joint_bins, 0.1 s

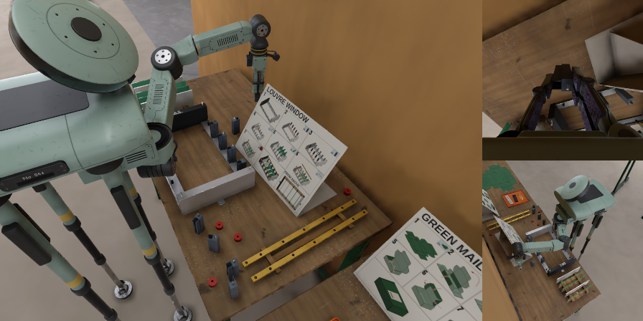R joints -67 117 83 78 64 102 6, 728 223 197, 0 -1 -100, -35 -94 0, 31. Torso joints 608. Base. Camera 167 -706 871, 32 61 -72, 89 -46 0

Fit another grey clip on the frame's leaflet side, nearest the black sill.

116 124 122 135 132 130 96 0 129 128 128 128
